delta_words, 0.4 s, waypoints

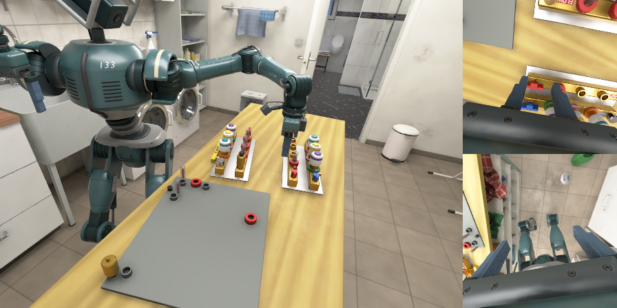R -509 231 551, 0 100 0, -100 0 5, 110. L 201 387 675, 0 100 0, 24 0 97, 41. Base. Camera 1383, 3 52 85, 100 -6 0

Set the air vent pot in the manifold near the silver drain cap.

R right 0 L left 116 up 3 near 101 ccw 2 B500500500
